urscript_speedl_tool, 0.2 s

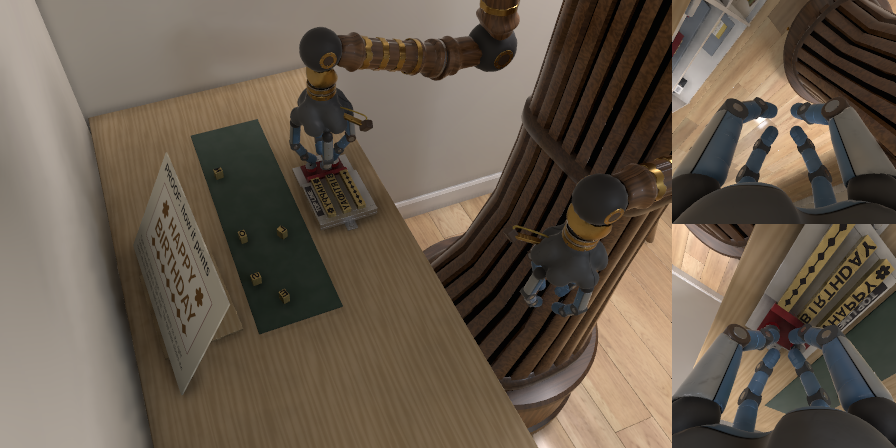R -26 976 983, 0 100 0, -98 0 -21, 26, tips 0 -23 179, 23 0 179, 0 23 179, -22 0 179. L 421 1009 636, 0 100 0, -42 0 91, 34, tips 0 27 179, 27 0 179, 0 -27 178, -27 0 179. Base. Camera 1844, 0 78 63, 100 0 0

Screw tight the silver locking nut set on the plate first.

speedl(in_tool([0.003, 0.016, 0.001, 0.00, 0.00, -1.89]), a=5) # right
rq_move(221) # right
set_thumb([0.000, 0.000, 0.000]) # right
set_index([0.000, 0.000, 0.000]) # right
set_middle([0.000, 0.000, 0.000]) # right
set_ring([0.000, 0.000, 0.000]) # right
speedl(in_tool([0.000, 0.000, 0.000, 0.00, 0.00, 0.00]), a=5) # left
rq_move(210) # left
set_thumb([0.000, 0.000, 0.000]) # left
set_index([0.000, 0.000, 0.000]) # left
set_middle([0.000, 0.000, 0.000]) # left
set_ring([0.000, 0.000, 0.000]) # left
set_base([0.000, 0.000, 0.00])
